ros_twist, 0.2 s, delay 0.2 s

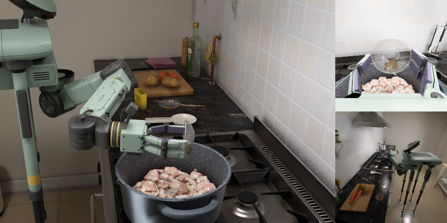R 474 -677 239, 94 -35 -4, -35 -94 0, 94. Base. Camera 144 -1512 693, 30 87 -39, 95 -32 2

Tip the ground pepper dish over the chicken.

twist: {linear: {x: -0.022, y: 0.010, z: 0.078}, angular: {x: -0.24, y: -0.66, z: -0.02}}
gripper: {position: 0.088}
cmd_vel: {linear: {x: 0.000, y: 0.000}, angular: {z: 0.00}}
